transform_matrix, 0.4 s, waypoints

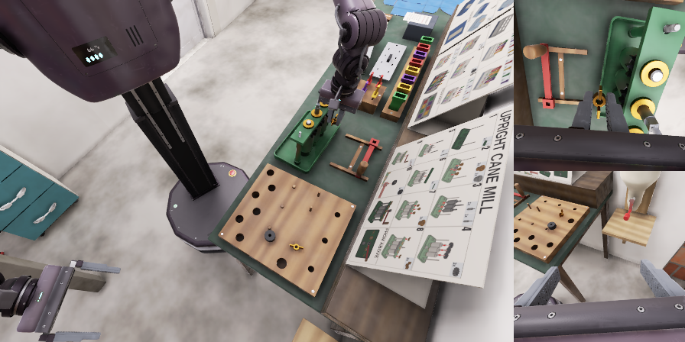R 462 -283 213, 47 67 -57, 82 -57 0, 110. L 330 462 161, -1 1 -100, -90 -44 0, 17. Base. Camera 680 18 766, -47 20 -86, 53 84 -9
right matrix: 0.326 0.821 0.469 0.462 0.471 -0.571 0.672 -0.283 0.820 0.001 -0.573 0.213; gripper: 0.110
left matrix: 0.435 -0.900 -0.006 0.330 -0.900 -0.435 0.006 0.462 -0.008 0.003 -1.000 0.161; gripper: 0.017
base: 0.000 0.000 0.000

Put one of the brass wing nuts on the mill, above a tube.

right matrix: 0.326 0.821 0.469 0.461 0.471 -0.571 0.673 -0.283 0.820 0.001 -0.573 0.213
left matrix: 0.771 -0.637 -0.008 0.288 -0.637 -0.771 0.002 0.507 -0.007 0.004 -1.000 0.182; gripper: 0.008
